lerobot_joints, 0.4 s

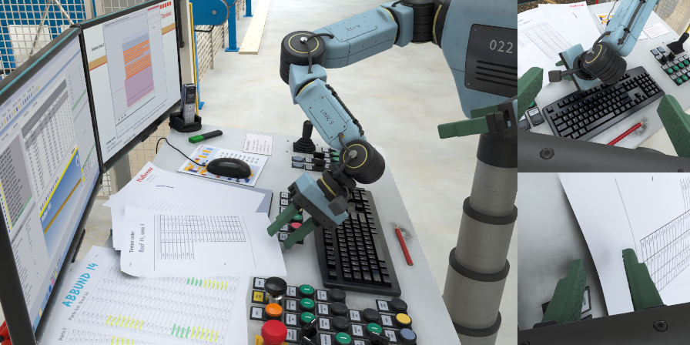R joints 80 21 -112 92 35 -85 -151, 545 -162 34, 60 -40 -69, 60 -35 72, 36. L joints 56 56 -47 118 114 -53 141, 409 95 300, 11 -91 -40, -99 -10 -6, 110. Torso joints 466. Camera 1143 447 578, -60 -67 -43, -75 67 -1
{"right_j1.pos": 80.0, "right_j2.pos": 21.4, "right_j3.pos": -112.2, "right_j4.pos": 92.3, "right_j5.pos": 35.5, "right_j6.pos": -85.1, "right_j7.pos": -151.5, "right_grip.pos": 33, "left_j1.pos": 56.3, "left_j2.pos": 55.8, "left_j3.pos": -46.5, "left_j4.pos": 118.5, "left_j5.pos": 114.4, "left_j6.pos": -52.8, "left_j7.pos": 141.4, "left_grip.pos": 100, "t1.pos": 465.6}

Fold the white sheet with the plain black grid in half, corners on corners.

{"right_j1.pos": 79.1, "right_j2.pos": 21.0, "right_j3.pos": -112.6, "right_j4.pos": 90.6, "right_j5.pos": 34.8, "right_j6.pos": -83.8, "right_j7.pos": -151.4, "right_grip.pos": 33, "left_j1.pos": 56.4, "left_j2.pos": 55.7, "left_j3.pos": -46.6, "left_j4.pos": 118.4, "left_j5.pos": 114.4, "left_j6.pos": -52.8, "left_j7.pos": 141.4, "left_grip.pos": 100, "t1.pos": 465.6}
